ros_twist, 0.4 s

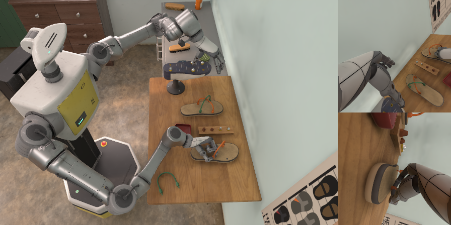R 732 45 31, 76 -41 -50, 50 87 4, 0, tips 18 40 121, 19 63 123, 7 48 68, -12 47 60. L 589 343 296, 0 0 -100, -100 0 0, 104, tips 9 10 133, 25 -112 135, 6 -113 135, -11 -113 131. Base. Camera 690 -472 1063, -19 55 -81, 95 32 0

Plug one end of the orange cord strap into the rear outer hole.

right_twist: {linear: {x: 0.000, y: 0.002, z: 0.020}, angular: {x: 0.00, y: 0.00, z: 0.00}}
right_gripper: {position: 0.000}
right_thumb: {thumb_x: 0.000, thumb_y: 0.000, thumb_z: 0.000}
right_index: {index_x: 0.000, index_y: 0.000, index_z: 0.000}
right_middle: {middle_x: 0.000, middle_y: 0.000, middle_z: 0.000}
right_ring: {ring_x: 0.000, ring_y: 0.000, ring_z: 0.000}
left_twist: {linear: {x: 0.001, y: 0.000, z: -0.001}, angular: {x: 0.00, y: 0.00, z: 0.00}}
left_gripper: {position: 0.104}
left_thumb: {thumb_x: 0.000, thumb_y: 0.000, thumb_z: 0.000}
left_index: {index_x: 0.000, index_y: 0.000, index_z: 0.000}
left_middle: {middle_x: 0.000, middle_y: 0.000, middle_z: 0.000}
left_ring: {ring_x: 0.000, ring_y: 0.000, ring_z: 0.000}
cmd_vel: {linear: {x: 0.000, y: 0.000}, angular: {z: 0.000}}
